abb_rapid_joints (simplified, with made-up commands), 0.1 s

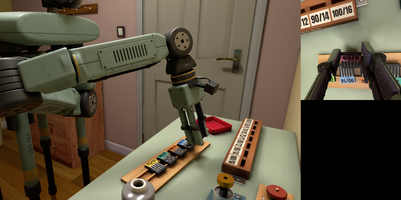R joints 75 109 -66 118 -73 86 72, 671 -52 982, 31 5 -95, -36 -92 -17, 35. Torso joints 581. Base. Camera 734 -570 1226, -35 89 -29, 93 37 1
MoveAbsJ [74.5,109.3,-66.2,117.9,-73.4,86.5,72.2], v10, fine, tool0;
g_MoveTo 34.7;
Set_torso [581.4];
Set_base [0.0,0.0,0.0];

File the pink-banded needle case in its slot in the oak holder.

MoveAbsJ [66.1,109.2,-66.2,121.4,-84.8,84.7,80.9], v400, fine, tool0;
g_MoveTo 30.1;
Set_base [-0.1,-0.2,0.0];
